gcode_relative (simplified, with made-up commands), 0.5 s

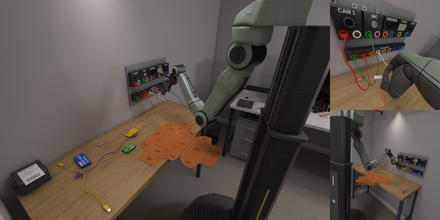R 555 -333 239, 34 14 -93, 38 -93 0, 0, tips 23 50 128, 25 64 132, 8 54 76, -14 52 67. Base. Camera 182 762 689, 27 -85 -45, -95 -30 0

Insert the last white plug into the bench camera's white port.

G91 G1 X62.8 Y9.6 Z55.3 A1.7 B-4.2 C-29.6 S0.0
